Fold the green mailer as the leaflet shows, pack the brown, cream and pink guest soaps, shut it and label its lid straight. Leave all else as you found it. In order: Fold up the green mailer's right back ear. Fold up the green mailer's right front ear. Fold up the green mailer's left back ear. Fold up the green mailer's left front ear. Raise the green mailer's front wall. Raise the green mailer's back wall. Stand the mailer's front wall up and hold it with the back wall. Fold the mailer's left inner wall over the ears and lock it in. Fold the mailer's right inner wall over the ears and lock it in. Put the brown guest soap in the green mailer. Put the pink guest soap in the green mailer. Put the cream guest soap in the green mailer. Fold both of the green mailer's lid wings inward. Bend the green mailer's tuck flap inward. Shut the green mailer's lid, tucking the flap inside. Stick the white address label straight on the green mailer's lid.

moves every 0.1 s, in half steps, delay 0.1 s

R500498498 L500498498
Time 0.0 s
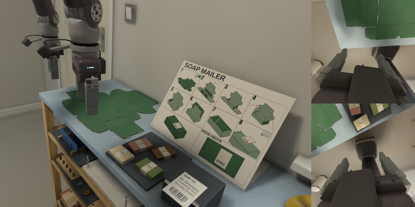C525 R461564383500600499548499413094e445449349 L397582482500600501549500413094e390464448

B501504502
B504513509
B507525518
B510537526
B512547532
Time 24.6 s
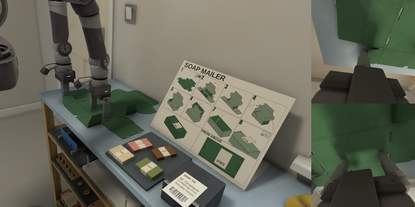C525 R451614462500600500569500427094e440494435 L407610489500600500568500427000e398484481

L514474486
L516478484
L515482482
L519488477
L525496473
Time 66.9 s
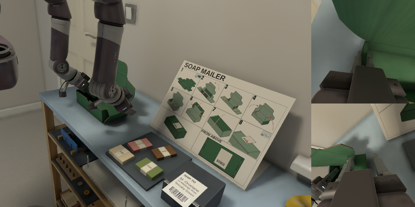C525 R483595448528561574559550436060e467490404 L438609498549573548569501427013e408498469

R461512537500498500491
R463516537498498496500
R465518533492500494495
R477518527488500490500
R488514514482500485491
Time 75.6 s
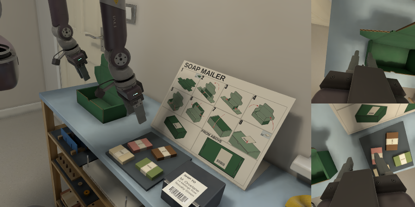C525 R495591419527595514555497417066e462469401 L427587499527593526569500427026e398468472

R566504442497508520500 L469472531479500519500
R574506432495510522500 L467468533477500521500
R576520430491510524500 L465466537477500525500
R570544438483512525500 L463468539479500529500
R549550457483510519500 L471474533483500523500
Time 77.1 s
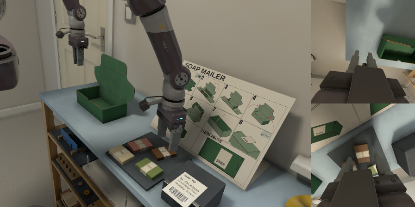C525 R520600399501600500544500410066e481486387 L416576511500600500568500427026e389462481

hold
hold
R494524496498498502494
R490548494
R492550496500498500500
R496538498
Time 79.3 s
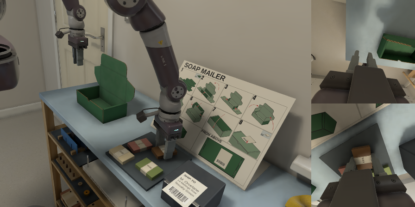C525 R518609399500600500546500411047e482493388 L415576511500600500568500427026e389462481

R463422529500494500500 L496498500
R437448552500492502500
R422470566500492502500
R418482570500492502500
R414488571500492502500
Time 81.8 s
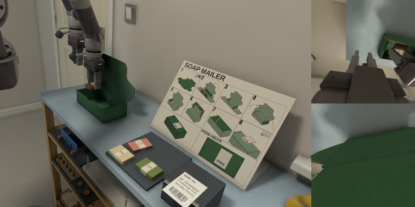C525 R440594484500600500569500428047e429486437 L415576511500600500568500427026e389462481

hold
hold
hold
R502498496
hold
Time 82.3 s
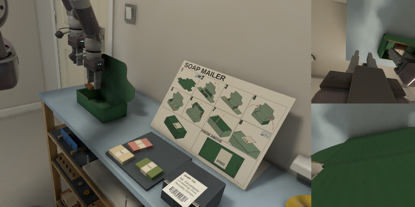C525 R440594484500600500569500428047e429486437 L415576511500600500568500427026e389462481

hold
R500496496
hold
hold
R500530496e502502502 Le496508494
R500560494
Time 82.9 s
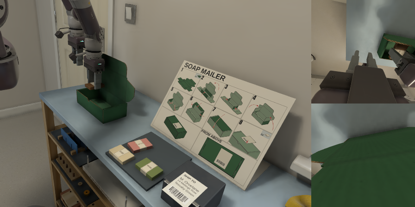C525 R440593484500600500569500428047e429485437 L415576511500600500568500427026e389462481

R500572494
R500564498
R500554498
R500536498
R500522498
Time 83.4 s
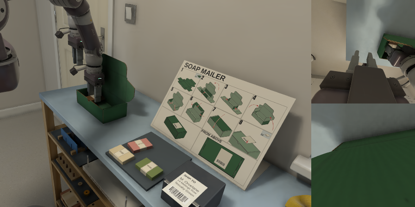C525 R440610483500600499569499428047e430499441 L415576511500600500568500427026e388463481

R500514496
hold
Re498514486 Le502502504
hold
hold
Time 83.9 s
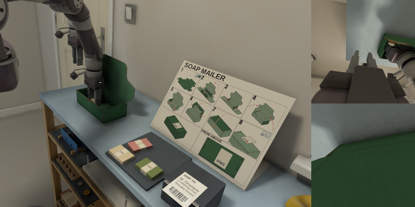C525 R440614483500600499569500428047e430503440 L415576511500600500568500427026e388463481

hold
R500500498502500500510
R498500498502500500506
R500492498
R500454498
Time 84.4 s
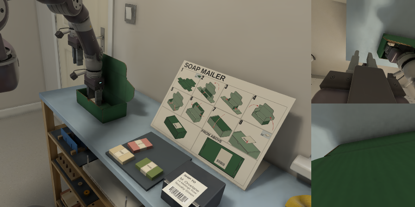C525 R440614483500600500569500428057e429503439 L415576511500600500568500427026e388463481

R500416496
R504398492
R509404482498502500500
R531434457498504500500
R550468431498504500513
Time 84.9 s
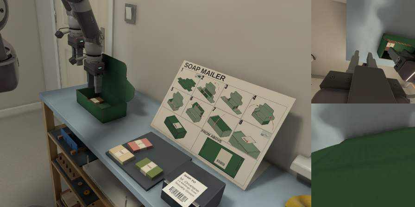C525 R441594482500600501569500427053e429485436 L415576511500600500568500427026e388462481

R560488416498506502500
R561494412498506500500
R561496412500506500500
R561496412500506500500
R561498412498506498500
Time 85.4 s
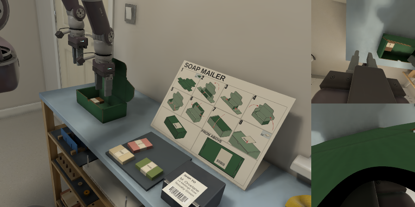C525 R456590461499600501565501424066e440475425 L415576511500600500568500427026e388463481

R562498414498506498500
R561498412498506500500
R563498412498506500500
R563500412498506498500
R566504414498506498500
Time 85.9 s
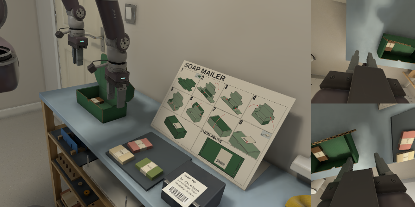C525 R473590439499600501561501420066e452471413 L415576511500600500568500427026e388463481

R566506416498506498500
R566506416498508498500
R564506418500508498500
R564512420500506498500
R554534428498506500500
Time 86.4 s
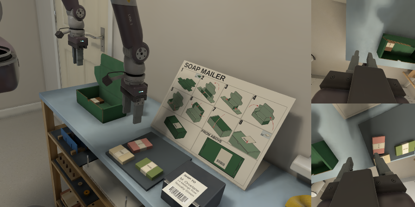C525 R490592417500600501556501417066e464472399 L415576511500600500568500427026e388463481

R542552443498506500500
R525540467
R510516488
R500500496
hold
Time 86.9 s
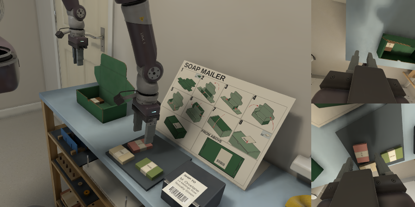C525 R500601405499600500553501415066e473480393 L415576511500600500568500427026e388463481

hold
hold
hold
hold
R498498500
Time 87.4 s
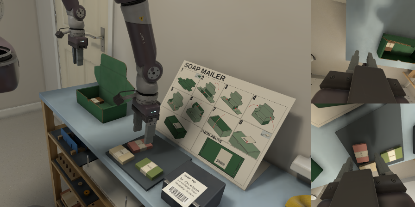C525 R500600405499600500552500415066e472480393 L415576511500600500568500427026e388463481

R496498502
hold
hold
hold
R492508502500500498500
R484518504500498498500
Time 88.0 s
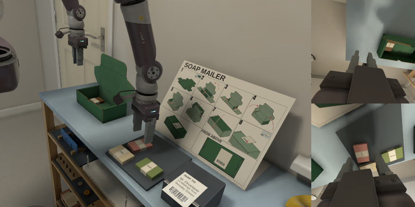C525 R500600405500600500552500415066e472480393 L415576511500600500568500427026e388463481

R486528502
R494532500
R498536500
R498534500
R498522498
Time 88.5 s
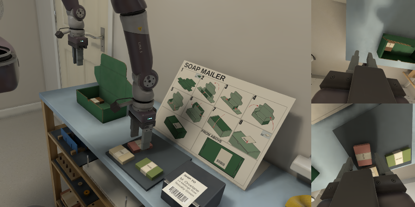C525 R498608406500600500553500415066e473486395 L415576511500600500568500427026e388463481

R498510498
hold
hold
R500498500500500500477
hold
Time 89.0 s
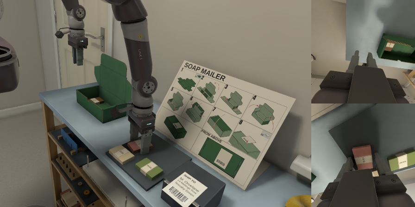C525 R498612406500600500553500415066e474489395 L415576511500600500568500427026e388462481

hold
hold
R498496498
R498486498500500500494
R498470500
R496436502500498500500
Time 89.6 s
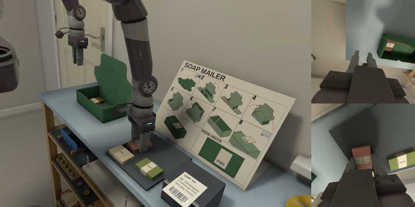C525 R498611406500600500553500415047e474489395 L415576511500600500568500427026e388463481

R490410508500496500500
R469420533500494500500
R450446561500492500500
R436466580500492502500
R432478586500492502500
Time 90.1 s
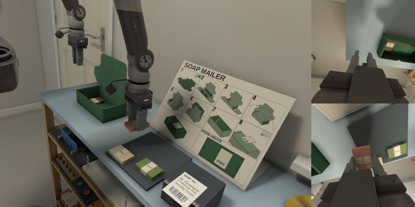C525 R492593413501600500557499418047e466473398 L415576511500600500568500427026e388463481

R431482588500492502500
R431482588502490502500
R431488588502490502500
R435494590502492500500
R439498594502492500500
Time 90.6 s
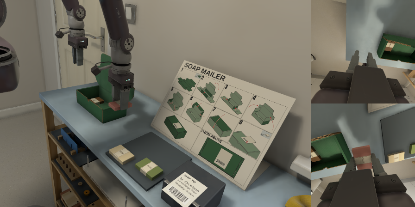C525 R474589436501600499563499422047e452470412 L415576511500600500568500427026e388462481

R439500594502492502500
R439502594502492502500
R439504592502492502500
R438514586
R442524578
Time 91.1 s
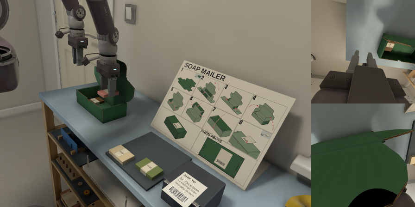C525 R459590461501600499568499427047e441475426 L415576511500600500568500427026e388462481

R461520547
R484508516
R496500502
hold
hold
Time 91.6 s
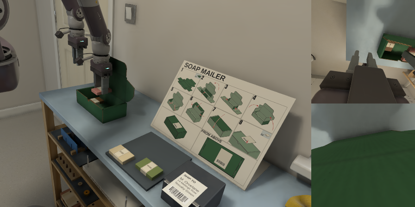C525 R450593472500600500569500427047e435481432 L415576511500600500568500427026e388462481

hold
R500530498
R502560498
R502572498
R502566498
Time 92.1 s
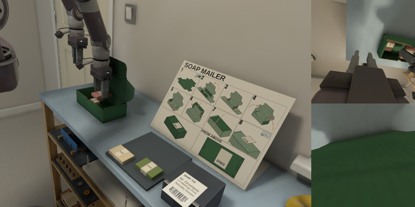C525 R451600472500600500569500427047e436487433 L415576511500600500568500427026e388463481

R500552498
R498534498
R498522496500500500500
R500514498
R500506498
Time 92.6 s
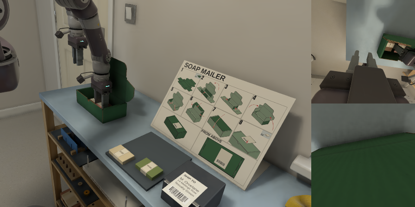C525 R451613472500600500569500427047e437498435 L415576511500600500568500427026e388462481

hold
hold
R500502498500500500510
R500502498500500500506
hold
hold
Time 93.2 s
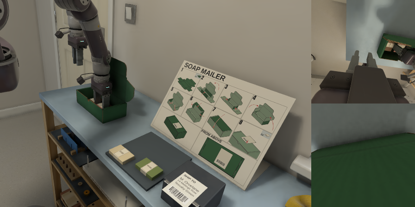C525 R451614472500600499569499427053e437499436 L415576511500600500568500427026e388463481

R500474496
R500432496
R502404494500502500500
R506396488500506500500
R519416467500518500500
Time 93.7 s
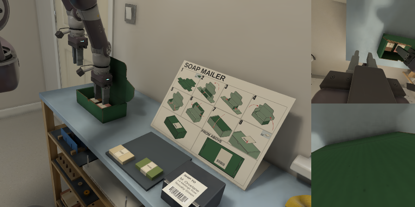C525 R451602472500600500568500427053e437488434 L415576511500600500568500427026e388462481

R538452439500536500500
R554480416498548502513
R557492408498550502500
R559496408500550500500
R557496408498550500500
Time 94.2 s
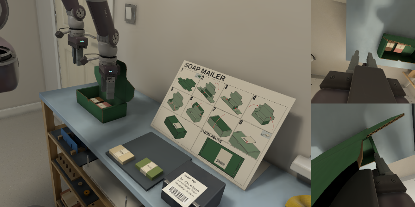C525 R461590456500600500541500409066e443474423 L415576511500600500568500427026e388463481

R555498406498552500500
R551500404498550498500
R543500401498550498500
R535502399498550500500
R529504395500550500500
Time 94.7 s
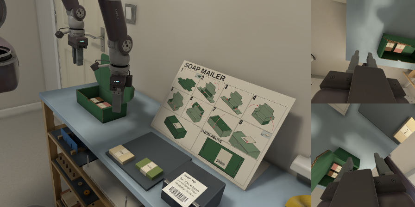C525 R476590432500600500495500400066e454470410 L415576511500600500568500427026e388463481

R525506395500550498500
R525506395498550500500
R525506395498550500500
R523522403498550500500
R520546417498550500500
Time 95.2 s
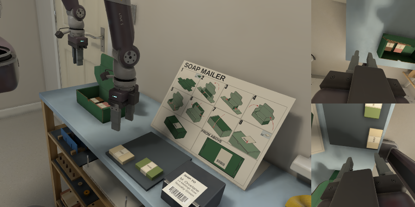C525 R483592404499600501451500413066e463468393 L415576511500600500568500427026e388463481

R514550442498540500500
R507528470498520498500
R500506490
hold
hold
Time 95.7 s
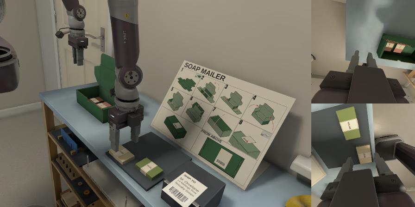C525 R486600392500600500429500430066e470475386 L415576511500600500568500427026e388463481

hold
hold
R490510502
R482520507
R486528506
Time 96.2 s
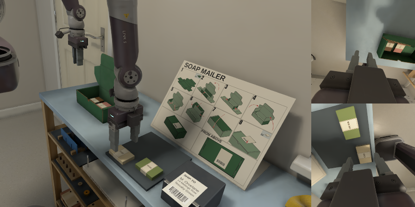C525 R486601392500600500429500429066e470476387 L415576511500600500568500427026e388463481

R492534502
R496536498
R500532498
R498522498
R498512500
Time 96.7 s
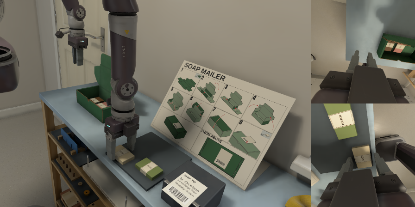C525 R484610393500600500429500429066e472484388 L415576511500600500568500427026e388463481

hold
R498500500500500500477
hold
hold
hold
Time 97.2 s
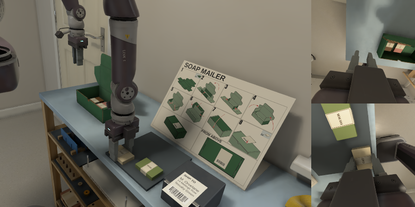C525 R484612393500600500429499429047e473486389 L415576511500600500568500427026e388463481

R498496498
R498486498502500500494
R498472500
R498450500500488500500
R496430502500474500500
R494428516500462500500
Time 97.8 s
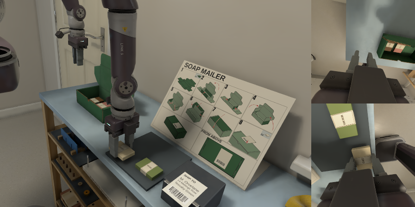C525 R484606393500600500432500427047e471480388 L415576511500600500568500427026e388463481

R491438536500454500500
R488458556498450500500
R484478570498448502500
R482486579500448502500
R480488579502450500500
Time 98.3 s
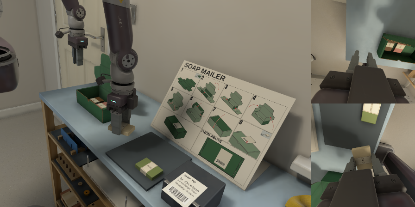C525 R482593404500600499468499405047e463469394 L415576511500600500568500427026e388463481

R480488579502450500500
R480488577502450500500
R480488577502450500500
R482488579502448500500
R478492577500448502500
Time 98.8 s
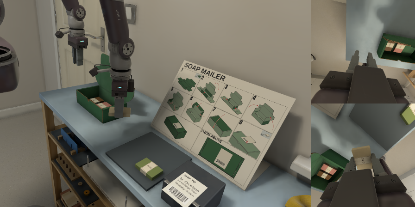C525 R477590423500600500509499400047e456469406 L415576511500600500568500427026e388463481

R476494575500450502500
R472498573502450500500
R468500573502452500500
R466502573502460500500
R464506571502470500500
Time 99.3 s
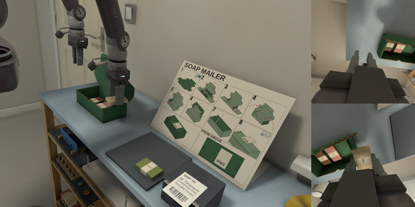C525 R470589446500600499558499418047e449472417 L415576511500600500568500427026e388462481

R464516563502484500500
R464522553
R475516531
R490506510
R498500500
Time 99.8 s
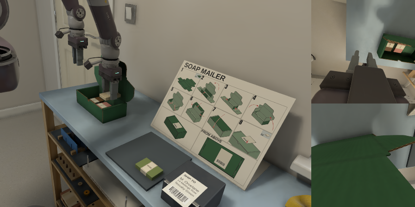C525 R462593461500600499569499427047e443478426 L415576511500600500568500427026e388462481

hold
hold
hold
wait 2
R500498496
hold
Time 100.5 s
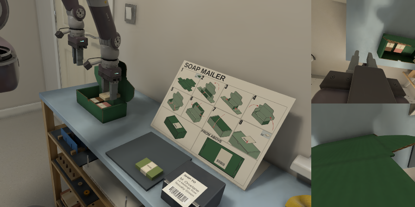C525 R461594461500600500568500427047e443478426 L415576511500600500568500427026e388462481

hold
hold
R500530498
R502560498
R502570498500500500500
R500566500
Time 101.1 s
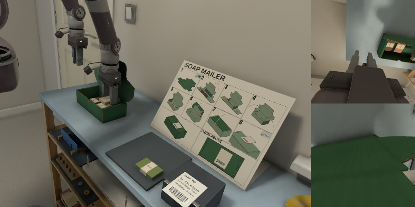C525 R462600461500600500568500427047e444484428 L415576511500600500568500427026e388463481

R498552498
R498536496
R500522498
R500514498
hold
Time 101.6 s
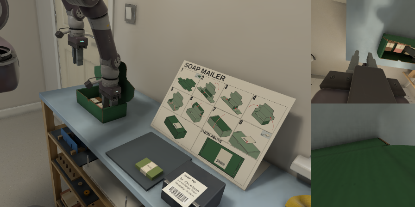C525 R462613461500600500568500427047e446495430 L415576511500600500568500427026e388462481

hold
R500500498500500500510
R500500498500500500506
hold
hold
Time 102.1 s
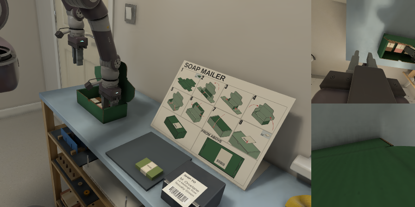C525 R462614461500600500569500427053e446496430 L415576511500600500568500427026e388463481

R498494498
R498470498
R498442498 L500496498500504500500
R498428496 L510488496500524500500
R498428496 L522480493500546500500
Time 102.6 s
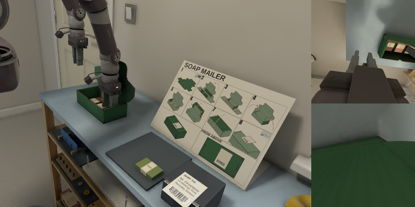C525 R462606461500600500568500427053e445490429 L415576511500600500566500425026e388462481

R500430492 L526476493500558500500
R502430488500498500475 L528478493500560500500
R505432482500484500500 L530480493498558500500
R509434474498466502500 L530482491498558500500
R515438466498440502500 L532486491500558498500
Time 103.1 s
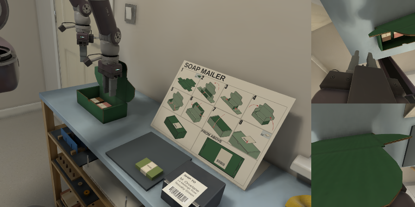C525 R462587458500600500574500433028e443474424 L423570510499600499518499402026e390461478

R519442463500416500500 L532490493500560498500
R529448471500406500500 L534494493498558500500
R542452483498404500500 L534496493498558500500
R552464502498406500500 L534498493500558498500
R557478520498406500500 L534498493500558498500
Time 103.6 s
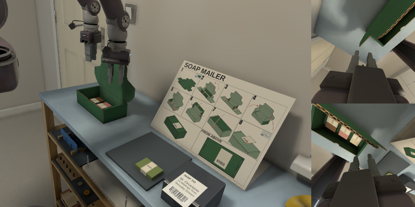C525 R470573452499600500600501506028e445463415 L432569508499600499463498407026e395463476

R557484528500408500500 L532498493500558500500
R553486528500416500500 L530498493500552500500
R533490517500446498500 L518498495500534498500
R512494506500478498500 L506498498
R500496500502494498500 L498498498500502500500
